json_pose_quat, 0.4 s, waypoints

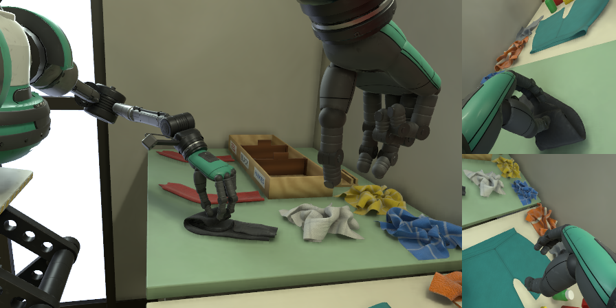R 504 -380 278, -1 1 -100, 89 45 0, 49, tips 15 15 125, 23 79 126, 6 79 126, -10 40 66, -22 39 59. L 454 48 44, 13 -18 -98, -59 78 -22, 24, tips 15 -27 125, 24 -65 125, 6 -66 125, -10 -40 66, -22 -39 59. Base. Camera 312 -685 377, 22 94 -26, 98 -21 4
{"right": {"position": [0.504, -0.380, 0.278], "rotation": [0.004, -0.526, -0.851, -0.001], "gripper": 0.049, "thumb": [0.015, 0.015, 0.125], "index": [0.023, 0.079, 0.126], "middle": [0.006, 0.079, 0.126], "ring": [-0.010, 0.040, 0.066], "little": [-0.022, 0.039, 0.059]}, "left": {"position": [0.454, 0.048, 0.044], "rotation": [0.032, -0.318, 0.942, -0.104], "gripper": 0.024, "thumb": [0.015, -0.027, 0.125], "index": [0.024, -0.065, 0.125], "middle": [0.006, -0.066, 0.125], "ring": [-0.010, -0.040, 0.066], "little": [-0.022, -0.039, 0.059]}, "base": [0.000, 0.000, 0.000]}

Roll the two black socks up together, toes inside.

{"right": {"position": [0.503, -0.380, 0.278], "middle": [0.006, 0.079, 0.125], "little": [-0.021, 0.038, 0.059]}, "left": {"position": [0.443, 0.063, 0.062], "rotation": [0.030, -0.314, 0.944, -0.100], "gripper": 0.029, "thumb": [0.015, -0.025, 0.125], "index": [0.024, -0.069, 0.125], "middle": [0.006, -0.069, 0.125], "little": [-0.021, -0.040, 0.059]}}
